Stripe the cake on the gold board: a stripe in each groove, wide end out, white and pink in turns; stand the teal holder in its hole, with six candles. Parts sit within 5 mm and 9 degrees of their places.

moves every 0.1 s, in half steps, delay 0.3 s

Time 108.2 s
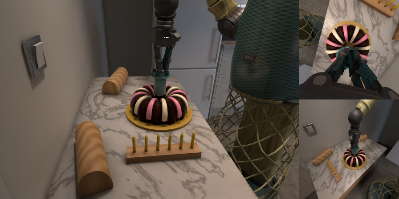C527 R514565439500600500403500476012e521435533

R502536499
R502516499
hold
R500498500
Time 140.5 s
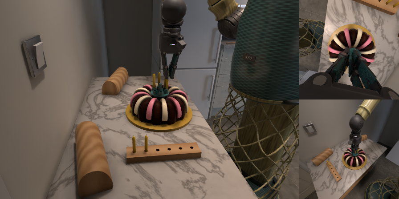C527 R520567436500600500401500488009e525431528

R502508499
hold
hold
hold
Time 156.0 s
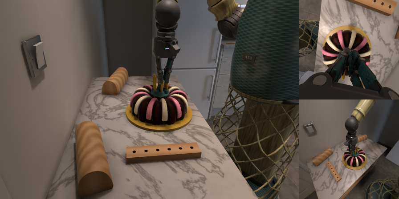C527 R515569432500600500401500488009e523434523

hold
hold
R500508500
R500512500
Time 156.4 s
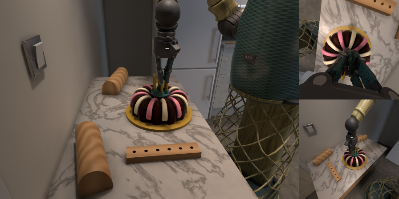C527 R515569432500600500401500488009e523434523

R502512499
R502508499500500500506
hold
hold
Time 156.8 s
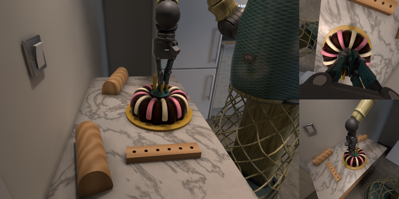C527 R515571432500600500401500488009e522434522

hold
R500498500
R500488500
R500474500
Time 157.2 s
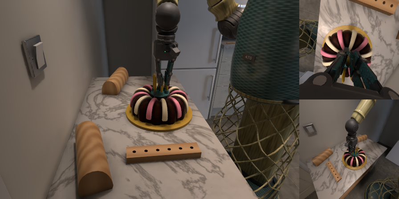C527 R515572432500600500401500488015e522434521

R502448499e512488530
R503426501500500500540e518482542
R504412511500500500540e527476554
R508406523500500500540e530474566
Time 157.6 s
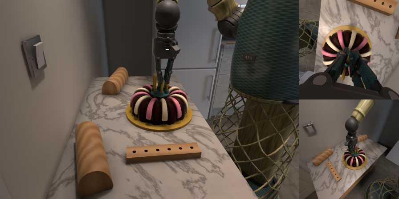C527 R515568432500600500401500488015e524433525

R513410538500500500540e534476575
R516422547500500500540e534480577
R515446544502500499540e527488563
R511468532502500499519e517494543
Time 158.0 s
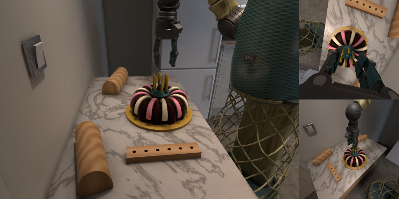C527 R516548435500600500401500488061e531427540

R505486515
hold
R502500499
hold
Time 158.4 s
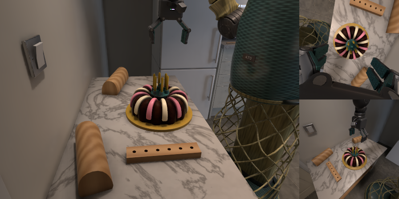C527 R518537444500600499401500488111e535425550

hold
hold
hold
hold
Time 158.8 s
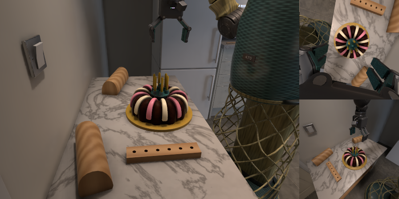C527 R519537444500600500401500488111e535425550

hold
hold
hold
hold
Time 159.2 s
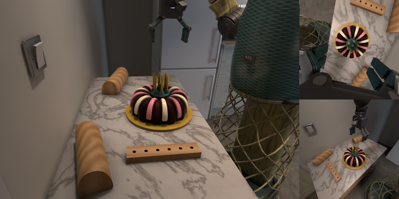C527 R519537444500600500401500488111e535425550

hold
hold
hold
hold
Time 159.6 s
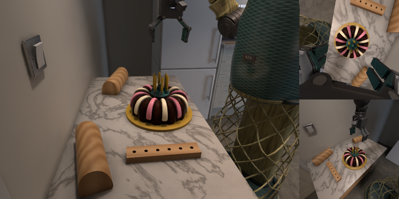C527 R519537444500600500401500488111e535425550

done
